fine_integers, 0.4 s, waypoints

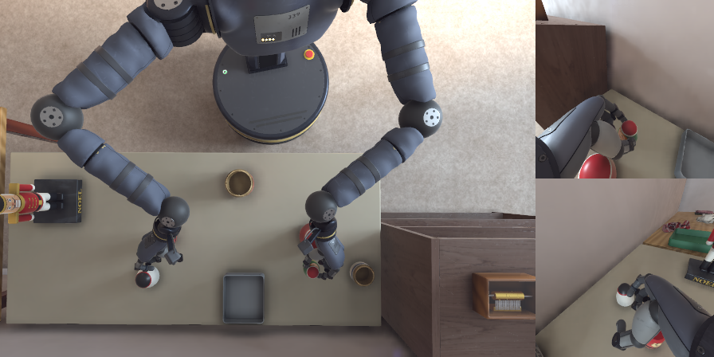R 629 -425 111, 62 5 -78, 8 -100 0, 29, tips 16 17 107, 16 77 108, 6 43 74, -10 41 66, -21 39 60. L 715 -31 126, 43 -49 -75, -75 -66 0, 16, tips 15 -26 124, 15 -69 125, 6 -45 62, -10 -43 56, -22 -42 51. Base. Camera 483 -102 1088, -3 0 -100, 20 98 -1
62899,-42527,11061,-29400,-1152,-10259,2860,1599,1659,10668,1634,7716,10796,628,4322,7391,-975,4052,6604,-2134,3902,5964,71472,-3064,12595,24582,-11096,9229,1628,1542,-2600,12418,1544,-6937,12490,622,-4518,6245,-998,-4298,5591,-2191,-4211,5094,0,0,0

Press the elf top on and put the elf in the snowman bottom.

62893,-42518,11064,-29402,-1151,-10262,2864,1562,1612,10735,1631,7720,10790,630,4331,7353,-981,4061,6545,-2111,3903,5973,77315,11545,13071,26481,-7826,10016,107,1627,-3883,12089,1727,-5691,12199,626,-4446,6323,-1009,-4324,5575,-2156,-4211,5091,0,0,-1
